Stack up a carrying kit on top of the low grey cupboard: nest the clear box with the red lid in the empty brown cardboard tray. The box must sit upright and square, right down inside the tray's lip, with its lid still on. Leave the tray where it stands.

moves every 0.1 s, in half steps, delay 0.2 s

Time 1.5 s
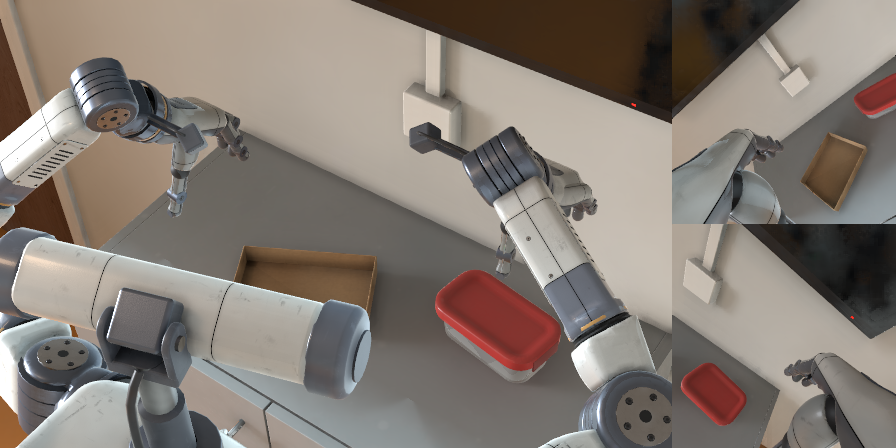C546 R544729467500600501560500580096t515488623i521606624m504606625r487607622l472604602e555708390 L450729494500600500441500419096t515512623i521394624m504394625r487393622l472396602e382720464

hold
Lt500501499i500498499
Lt500508497i500491496m500495498r500498499
Lt499515492i500484491m500490494r500492495l499495497
Lt501520487i500479485m500481487r500485490l499489492
Lt502517487i500483488m500482486r500483488l498482484
Lt500510491i500490490l499487488
Li500495494m500493494r500492494
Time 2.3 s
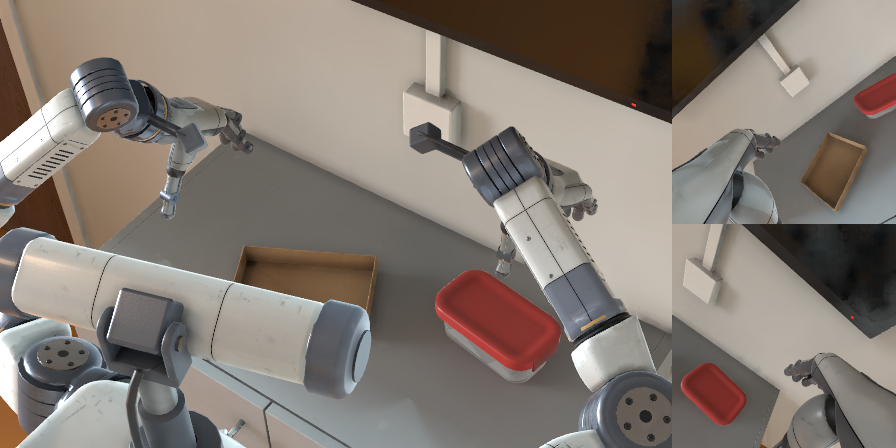C546 R544729467500600501560500580096t515488623i521606624m504606625r487607622l472604602e555708390 L450729494500600500441500419096t516528614i521378615m504379616r487382615l471388597e382720464

Lt499501498m500497498r500494495l499496495
R500500500 Lt500499500i500501500m500501501r500498498l500499498
R507500492 L512504498t500491507i500511509m500511509r500505504l502505505
R517500479 L530510499500502500500t500491508i500501501m500501500r500505504l501503503
R528500467 L553520499t500489507i500505502m500502500r500505504l500501501
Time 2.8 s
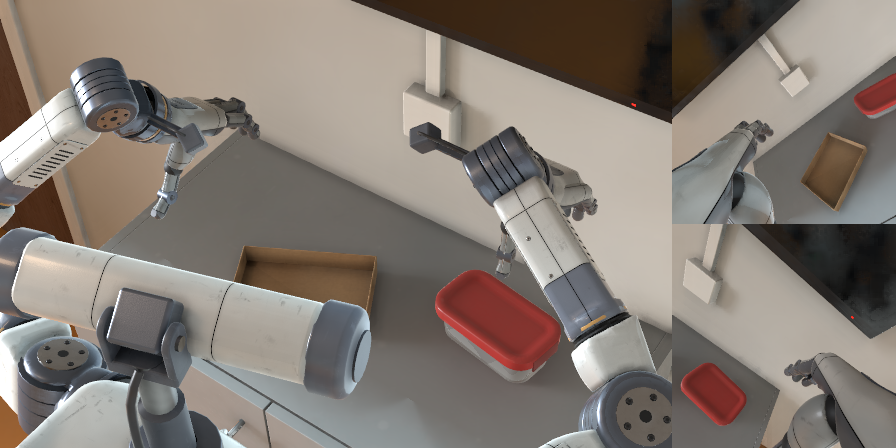C546 R544729467500600501560500580096t515488623i521606624m504606625r487607622l472604602e556709389 L450729494500600500441500419096t515536607i521372608m504371609r487371606l470378587e382721465

R533500461 L572528496500504500500t500499501i500505504m500505504r500504504l500501501
R536500456 L587534494500506500500t500501499i500503503m500503504r500504504
R536500456 L594536496500506500500t500502499i500502502m500503503r500504503l500501501
R533500461 L597538496500506500500t500499500i500502502m500503502
R528500467 L599542495500506500500t500499501
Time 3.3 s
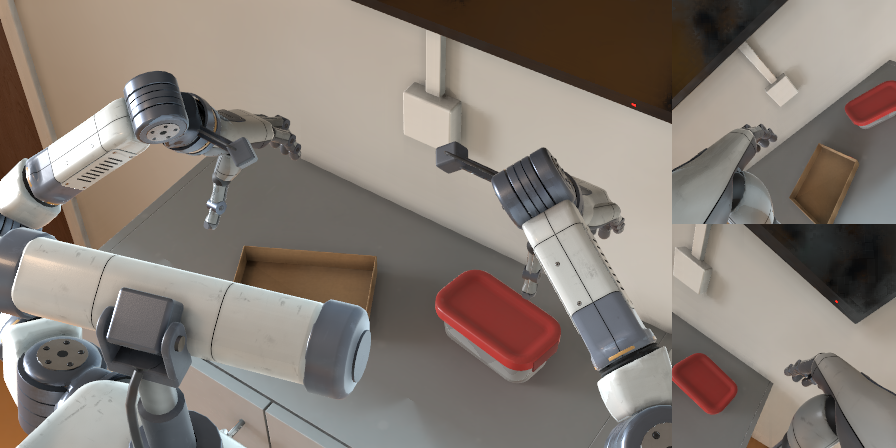C546 R552729457500600501560499580096t515488623i521606624m504606625r487607622l472604602e561710378 L468735493500600500438500422096t515527614i521379615m504378616r487379613l472385594e399726474

R517500479 L596542495502506499500t500499501
R507500492 L594542496500508497500
L592544496499508498500t500499500
L594546496500508500500t500495502i500505502m500503501
L593546497502506499500t500499501i500501500m500500501
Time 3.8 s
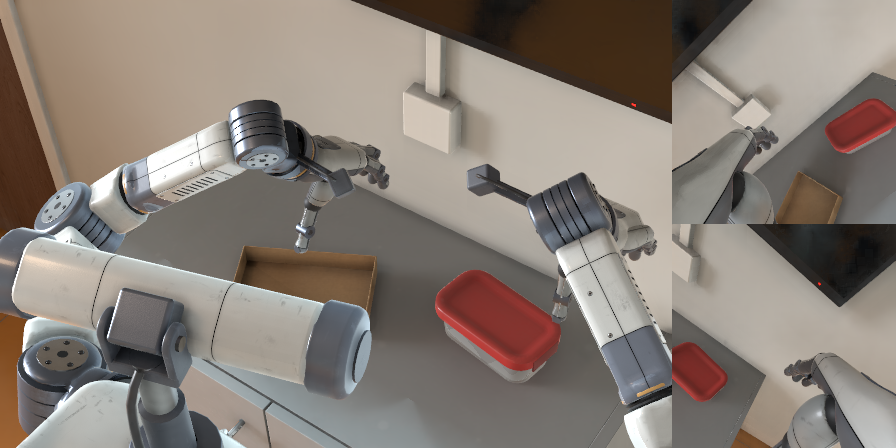C546 R557729451500600501560499580096t515488623i521606624m504606625r487607622l472604602e563711373 L495746493500600500433500426096t515526615i521381617m504381617r487381614l472384594e421732478

L594550496502506499500m500499500
L592554496502508499500
L589556495502508499500
L584558496502506499500i500499500e561510480
L583564498500506497500
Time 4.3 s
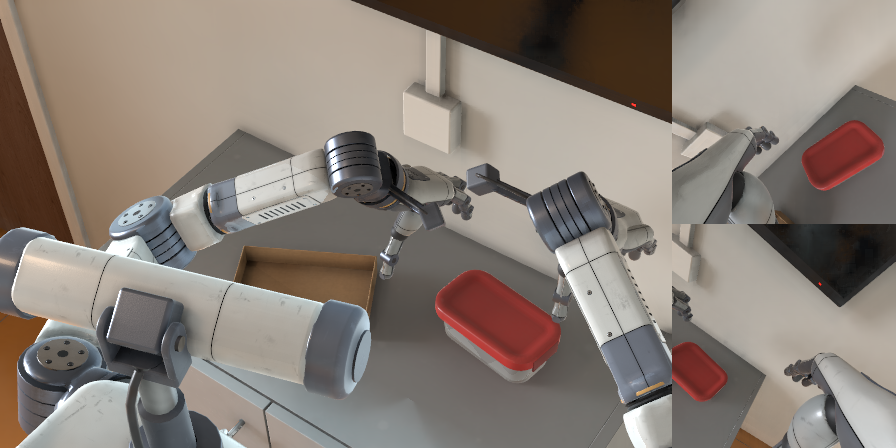C546 R557729451500600501560499580096t515488623i521606624m504606625r487607622l472604602e563711373 L521759491499600500428499431096t515524616i521382617m504381618r487381614l472384594e441737474

L574568500500504497500
L563574498
L544568498502502499500
L523558500
L508538501
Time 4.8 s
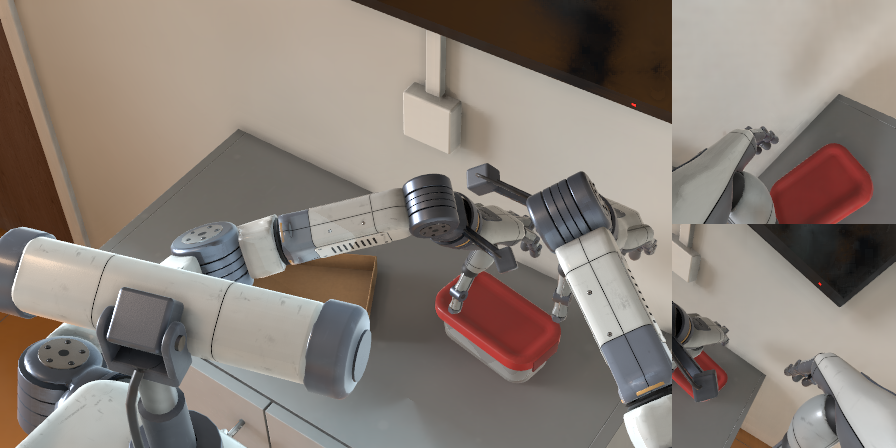C546 R557729451500600501560499580096t515488623i521606624m504606625r487607622l472604602e563711373 L541777490499600500425499434096t515524616i521382617m504381618r487381614l472384594e456741467

L503516500
hold
hold
L498500501
hold
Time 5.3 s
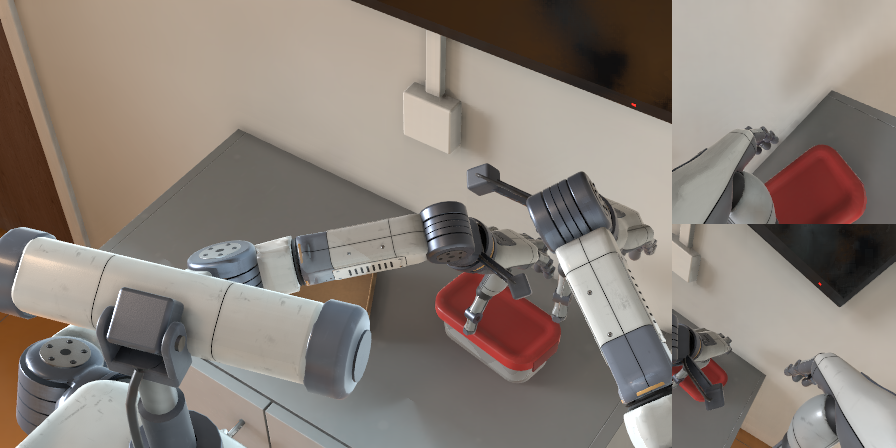C546 R557729451500600501560499580096t515488623i521606624m504606625r487607622l472604602e563711373 L543784491500600500425500434096t515524616i521382617m504381618r487381614l472384594e457743465

L498508501
L498520501498498501500
L497532500
L499538498
L498536501
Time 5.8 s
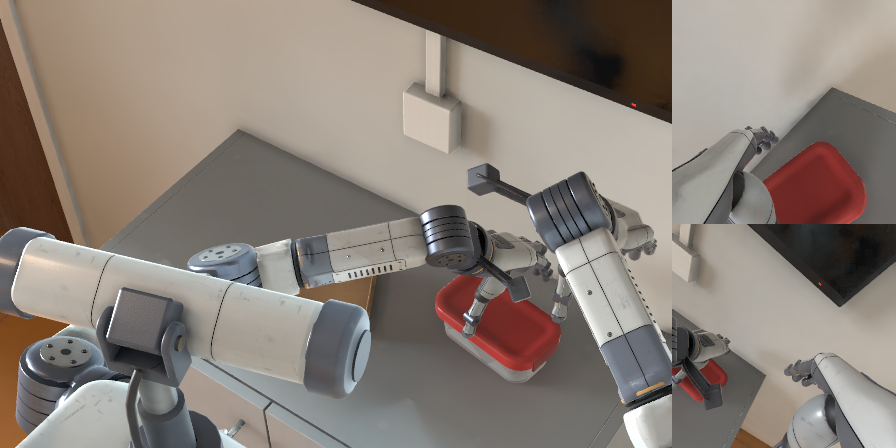C546 R557729451500600501560499580096t515488623i521606624m504606625r487607622l472604602e563711373 L543788491500600500425499433096t515524616i521382617m504381618r487381614l472384594e457744464

L498528501
L499516498
hold
L500502500
Li500502501m500502501r500501501l500501501
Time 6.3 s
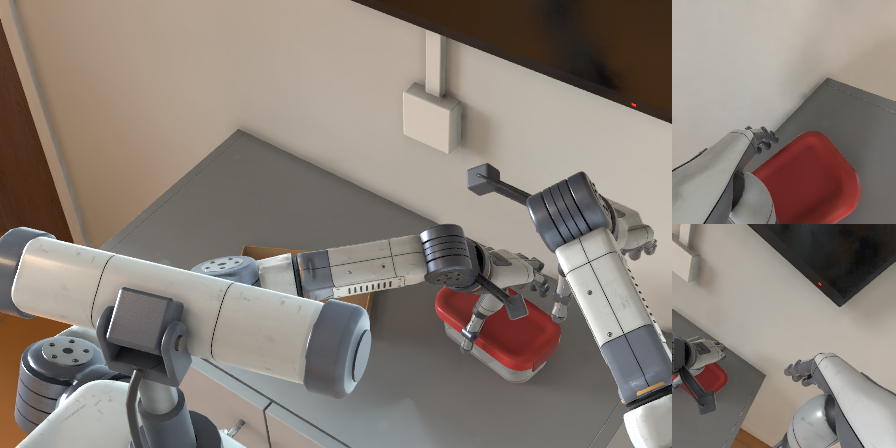C546 R557729451500600501560499580096t515488623i521606624m504606625r487607622l472604602e563711373 L543794491500600500425500433096t515524616i521382617m504381618r487381614l472384594e457747463

Lt500491506i500513508m500513508r500512507l500511508
Lt500488507r500512507l500511508
Li500515506m500513505r500512506l500510507
Lt500485504i500515503m500513501r500511502l500509505
Lt500497501i500501500m500512500r500510501
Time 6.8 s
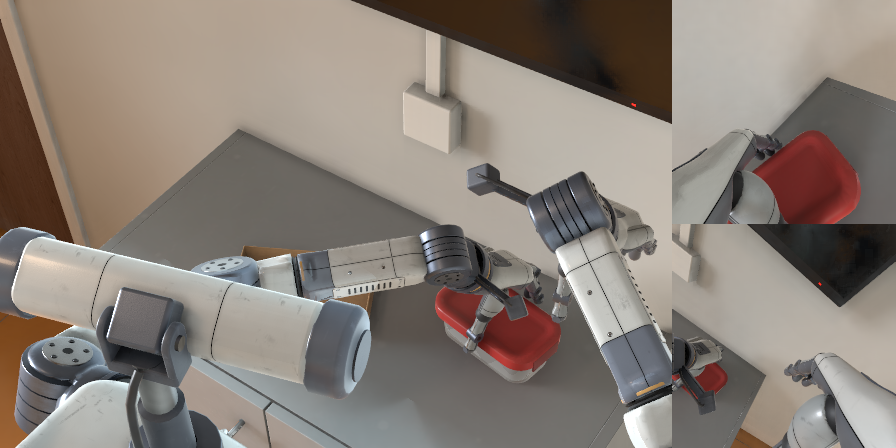C546 R557729451500600501560499580096t515488623i521606624m504606625r487607622l472604602e563711373 L543794491500600500425500433096t515516622i521395624m504394625r488393621l472395602e457747463

Li500498499m500512500r500512500l501506503
Lt500494502i500505502m500501501r500505500l500503502
Lt500477504i500514503m500503500
Lt500461504i499521503m500506500r500503500
L500500500t500459504i499520503m500509500r500505501
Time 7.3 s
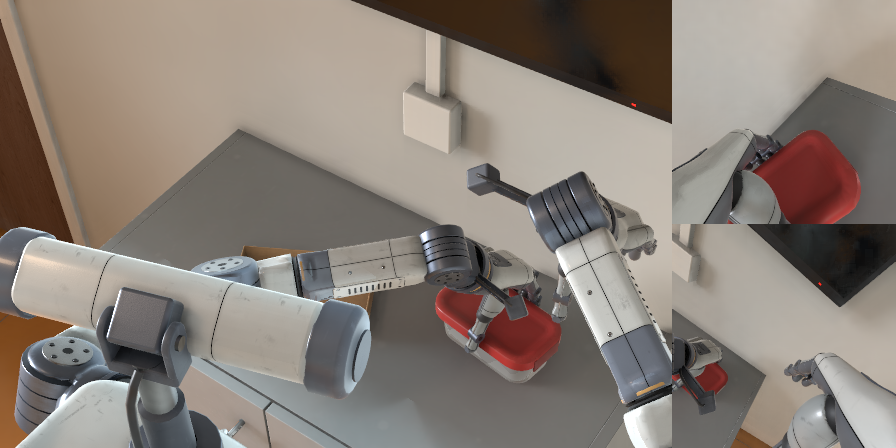C546 R557729451500600501560499580096t515488623i521606624m504606625r487607622l472604602e563711373 L543794491500600500425499433096t516514622i521399626m504402626r487403621l472403606e457747463

Lm500510500r500506501
Lt500463503i500519503m501511500l500502501
Li500520503
Lt499464503
hold
L498488501
L494468502
L479446509500496497500
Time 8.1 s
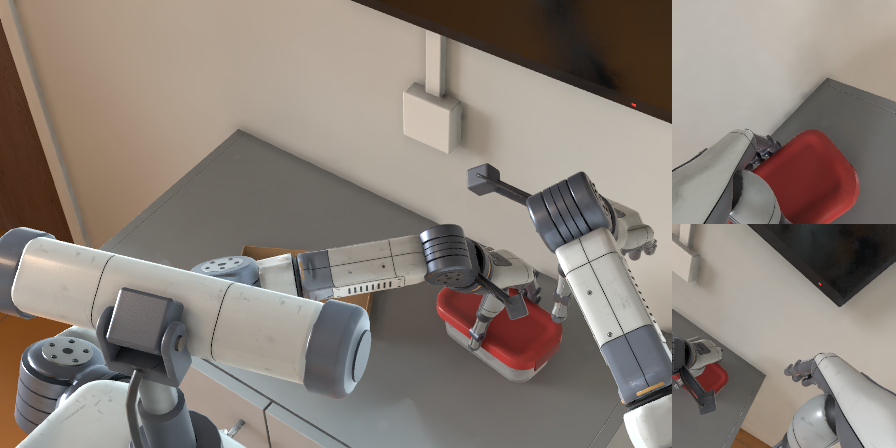C546 R557729451500600501560500580096t515488623i521606624m504606625r487607622l472604602e563711373 L542793491499600499426499433095t516510623i521400625m504402625r487403622l472405607e456747464

L455434518502490499500e458478534
L430440528500482500500
L411456533498476501500
L401474536498470501500
L396486537500468500500t498464503r501506501
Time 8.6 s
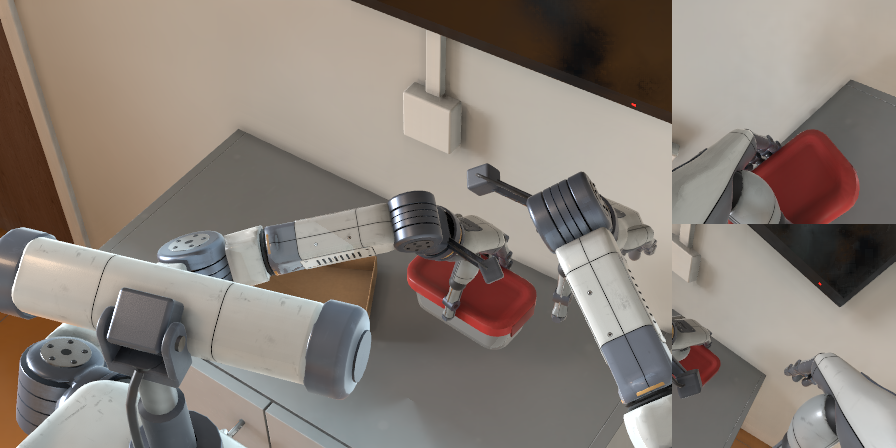C546 R557729451500600501560500580096t515488623i521606624m504606625r487607622l472604602e563711373 L528779496500600500434500425095t516510623i521400625m504402625r487403622l472405607e443743471

L396494537500466500500
L395498538498464501500e423496510
L394502537498466501500
L394504537500468503500
L398506536500470503500
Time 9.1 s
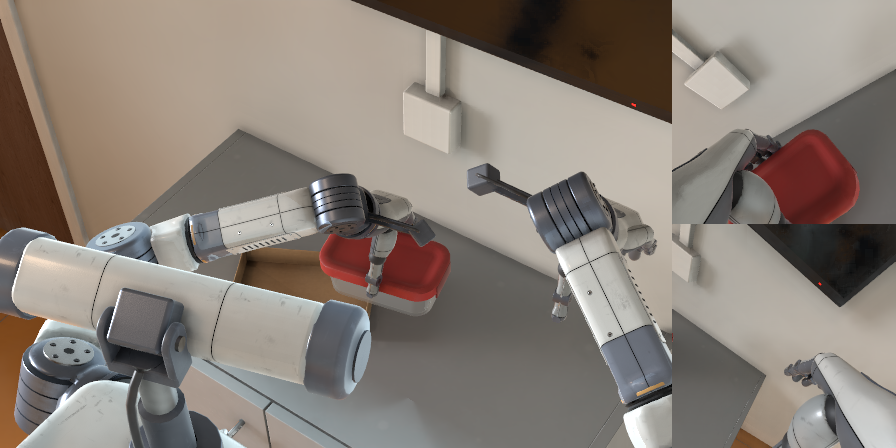C546 R557729451500600501560500580096t515488623i521606624m504606625r487607622l472604602e563711373 L499777506501600500462501408095t515510623i521400625m504402625r488402622l472405607e422743474

L404510536500474500500
L423516529500484500500
L444522520
L470520511500498503500
L490510503
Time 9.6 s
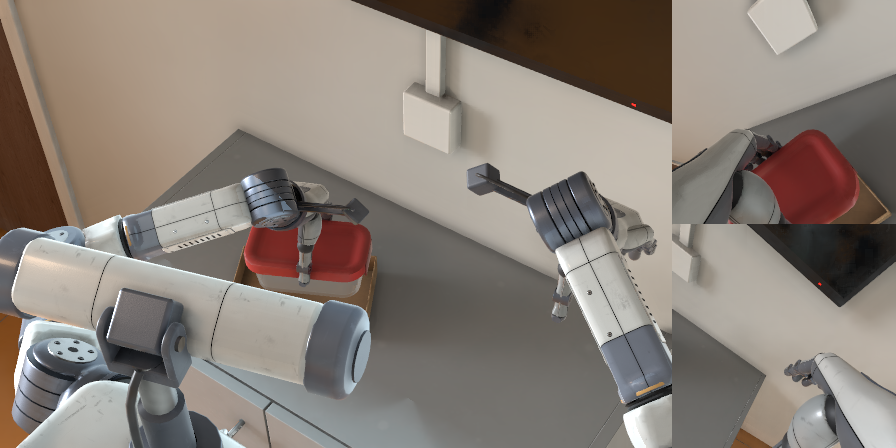C546 R557729451500600501560499580096t515488623i521606624m504606625r487607622l472604602e563711373 L476781514501600500480500402095t515510623i521400626m504402625r488402622l472405607e405743472

hold
hold
hold
L500502500
L501506502
L501510502500498500500
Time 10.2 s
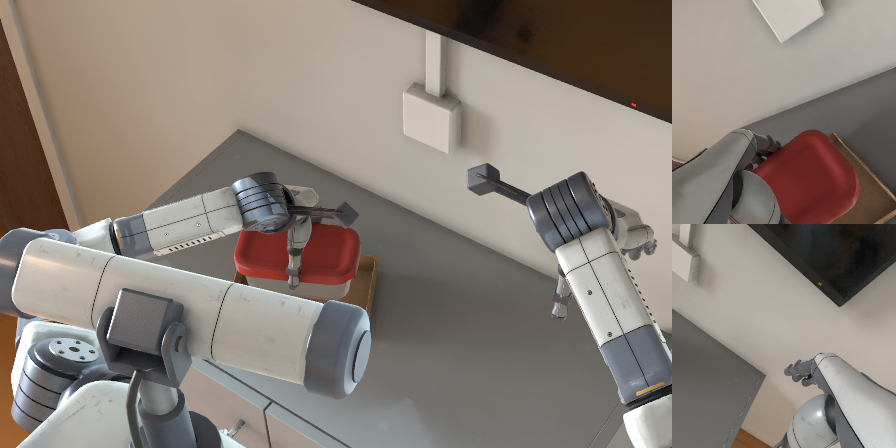C546 R557729451500600501560499580096t515488623i521606624m504606625r487607622l472604602e563711373 L475782515500600500480500402095t515510623i521400626m504402625r488402622l472405607e404743472

L501510502
L500510500500498500500
L500510500
L500510500500498500500
L501510502
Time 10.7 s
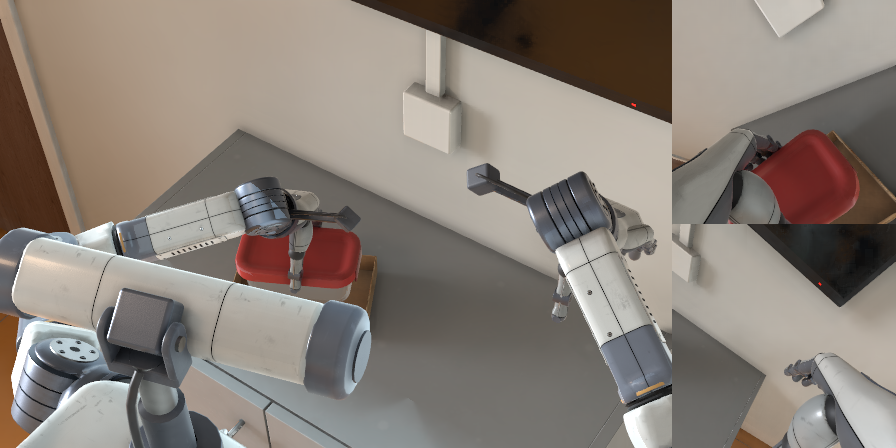C546 R557729451500600501560499580096t515488623i521606624m504606625r487607622l472604602e563711373 L475785515500600500482500402095t515510623i521400626m504402625r488402622l472405607e404744471

L501510502
L500510500
L502510499
L500510500
L500510500
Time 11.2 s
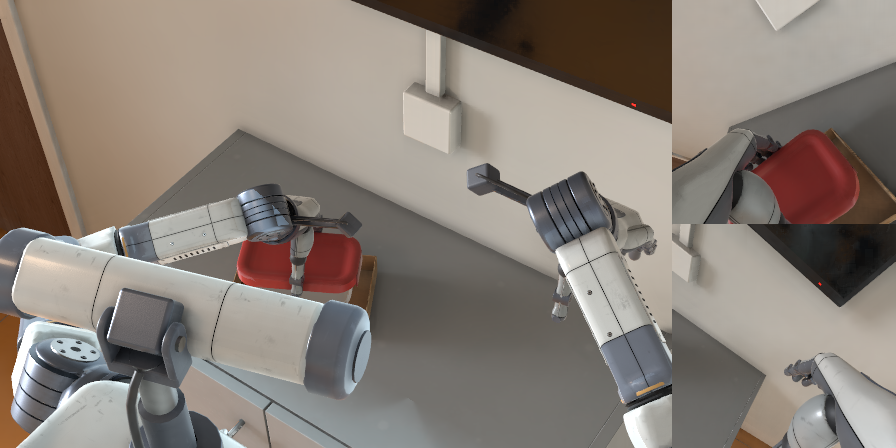C546 R557729451500600501560499580096t515488623i521606624m504606625r487607622l472604602e563711373 L476788515500600500482500402095t515510623i521400626m504402625r488402622l472405607e405745471

L499510498
L500510500e497496500
L500508500
L500506500
L499508498
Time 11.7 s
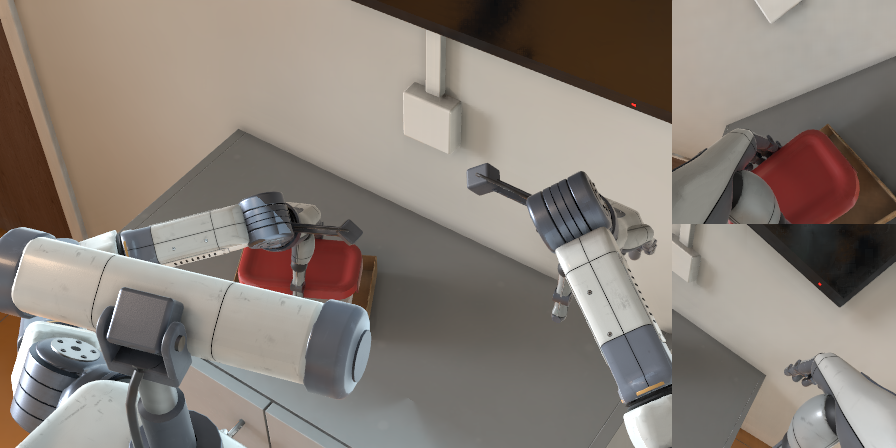C546 R557729451500600501560499580096t515488623i521606624m504606625r487607622l472604602e563711373 L476791516500600500482500402095t515510623i521400626m504402625r488402622l472405607e405745471

L500506500
L500506500
L500506500
L500506500
L500506500
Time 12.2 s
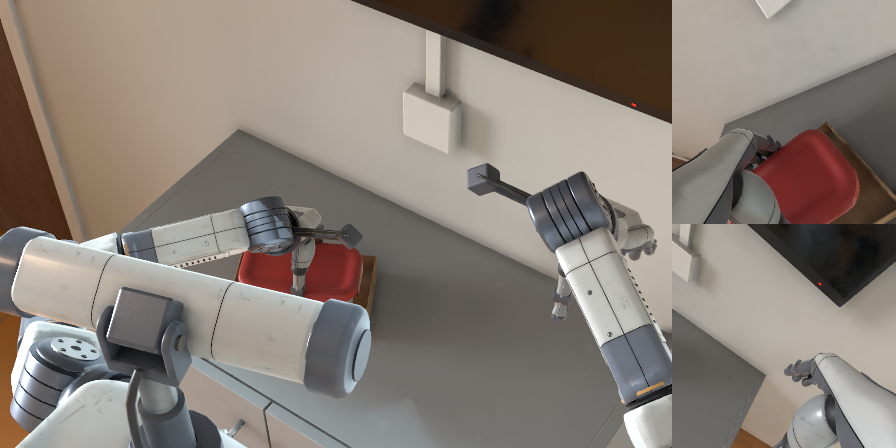C546 R557729451500600501560500580096t515488623i521606624m504606625r487607622l472604602e563711373 L475793515500600500482500402095t515510623i521400626m504402625r488402622l472405607e405746470

L500508500
L500500500
hold
L500500500
hold
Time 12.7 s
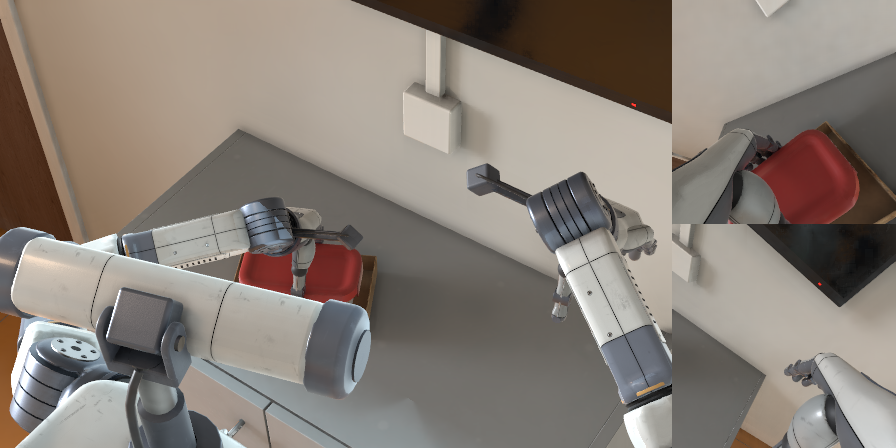C546 R557729451500600501560499580096t515488623i521606624m504606625r487607622l472604602e563711373 L476793516500600500482500402095t515511623i521400626m504402625r488402622l472405607e405746470

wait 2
Lt499470503i500516502m500509500r500505500l501502501
Lt500488502i500506501m500504500r500502500l500501500
Lt500501500i500499500m500499500r500499500l500499500
Lt500502500i500497500m500497500r500497500l500497499
L500500500t500503499i500496499m500495500r500497500l500496498
Lt500507496i500488494m500485495r500485496l500488493
Lt500510493i500487492m500486495r500485495l500489493
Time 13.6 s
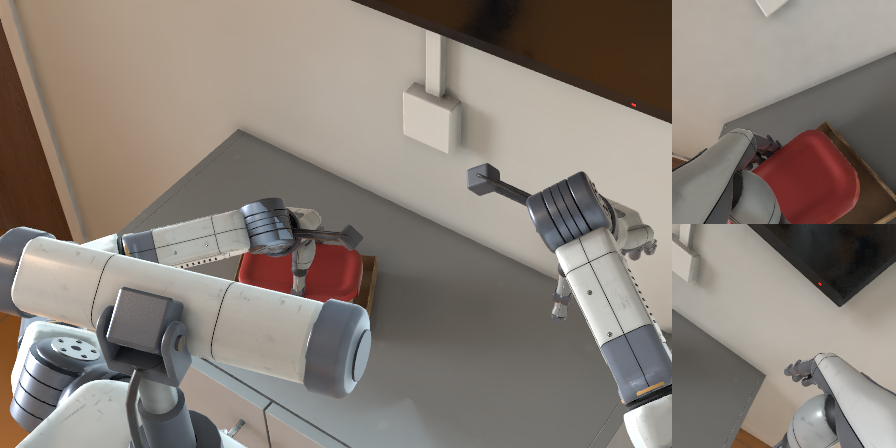C546 R557729451500600501560499580096t515488623i521606624m504606625r487607622l472604602e563711373 L476793515500600500482500402096t515516622i521395624m504399625r488400622l472402606e405746470

Lt501509494i500485491
Lt502503498i500496496l500496497
Lt500499501i500501500l500496497
Lt499497502
Lt499497502i500502502
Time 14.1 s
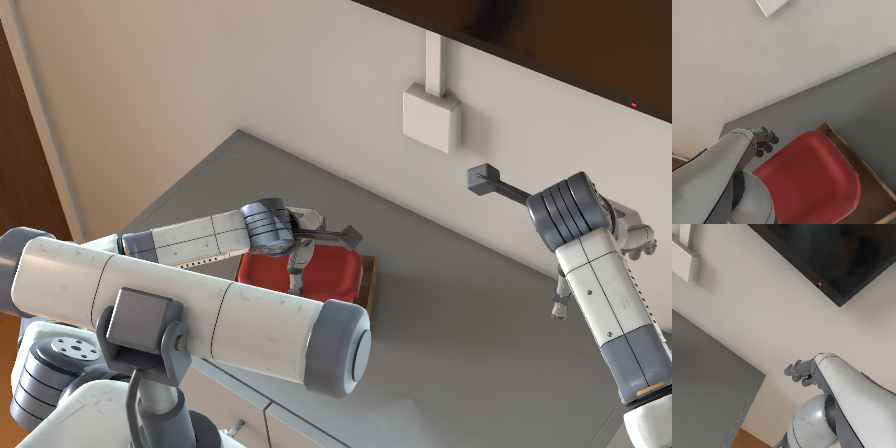C546 R557729451500600501560499580096t515488623i521606624m504606625r487607622l472604602e563711373 L476793515500600500482500402096t516524616i521384617m504385620r487385617l473394601e405746470

Lt502498501i500501501
Lt500499500
Lt499500499i500497497m500496497r500496497l498492494
L500488500t499504497
L500474500t498503498i500497498
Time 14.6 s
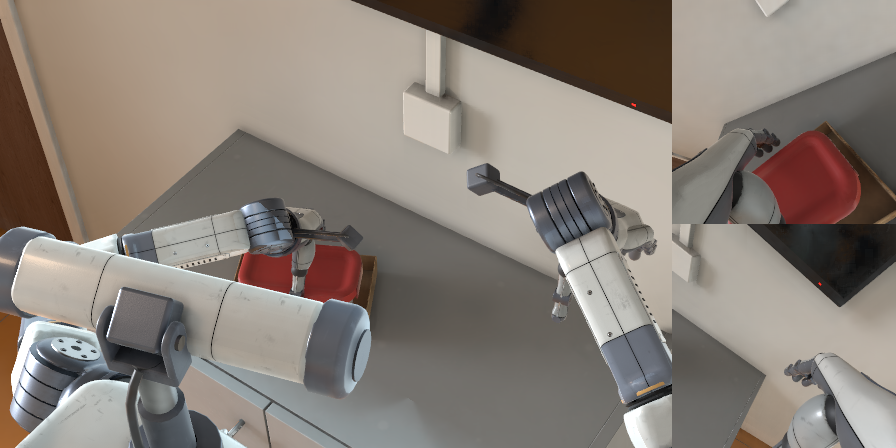C546 R557729451500600501560499580096t515488623i521606624m504606625r487607622l472604602e563711373 L475793515500600500482500402096t516521618i521385619m504384620r487384616l473392600e405746470

L500454500t499503498l500496497
L500436500t500501499l500497497
L499420496
L496412488t501500500
L488414476499500498500
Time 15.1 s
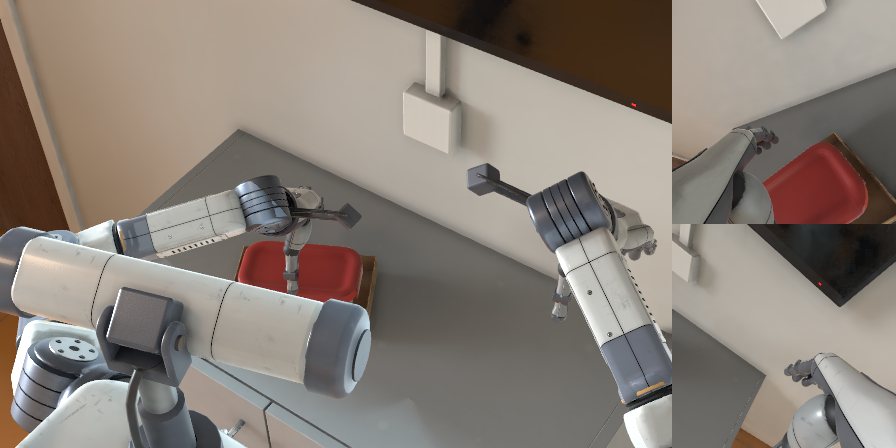C546 R557729451500600501560500580096t515488623i521606624m504606625r487607622l472604602e563711373 L475779515500600500482500402096t515525615i521382617m504381618r487381614l472385594e405742472

L481424464
L479444458
L480464459
L487482474
L495496491
